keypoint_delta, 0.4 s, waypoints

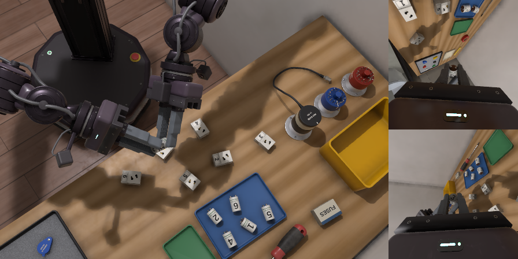R -28 681 205, 92 31 -26, -37 90 -22, 20. L -2 691 224, -13 50 -86, 67 -59 -45, 20. Camera 883, 7 94 33, 100 -8 0

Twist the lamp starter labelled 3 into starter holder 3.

R499498501494518496508483504 L501500499508493495491509507
